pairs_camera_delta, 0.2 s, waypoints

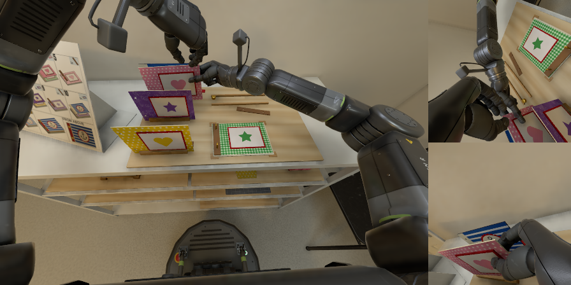R -74 -218 486, -94 25 24, -5 -78 62, 0, tips 15 39 124, 24 52 125, 8 53 124, -9 40 59, -21 40 53. L -68 -206 355, -19 2 98, -98 -2 -19, 9, tips 15 -35 124, 21 -59 126, 4 -59 125, -12 -60 122, -28 -62 109. Base. Head -3 47. Camera 1270, 1 -57 -82

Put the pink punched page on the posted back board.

R: position x=+60 y=-8 z=+0 rotation rx=-8.2 ry=+0.4 rz=-0.3 thumb thumb_x=+5 thumb_y=+36 thumb_z=-20 index index_x=-5 index_y=-18 index_z=-10 middle middle_x=-4 middle_y=-16 middle_z=-9 ring ring_x=-1 ring_y=+1 ring_z=-1 little little_x=+0 little_y=+1 little_z=-2 | L: position x=+1 y=+0 z=+0 rotation rx=+0.0 ry=-0.1 rz=+0.1 grip=+1 thumb thumb_x=+0 thumb_y=+0 thumb_z=+0 index index_x=+0 index_y=+1 index_z=-1 middle middle_x=+0 middle_y=+0 middle_z=+0 ring ring_x=+0 ring_y=+0 ring_z=+0 little little_x=+0 little_y=+0 little_z=+0 | base forward=+0 left=+0 turn_left=+0.0
